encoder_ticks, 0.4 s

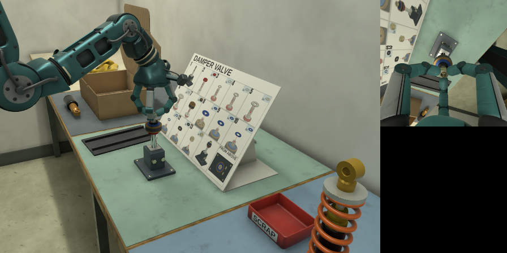R joints -13 4 111 -10 -77 -166, 451 67 160, -1 -1 -100, -100 3 1, 15, tips 0 -16 136, 14 8 136, -13 8 136. Torso joints 813. Base. Camera 128 -654 501, 47 77 -42, 86 -51 3
1899,2095,3315,1937,1167,154,15,0,-16,136,14,8,136,-13,8,136,813,0,0,2048

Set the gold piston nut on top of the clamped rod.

1893,2097,3298,1927,1178,159,0,0,-11,133,7,4,131,-6,3,130,813,0,0,2048
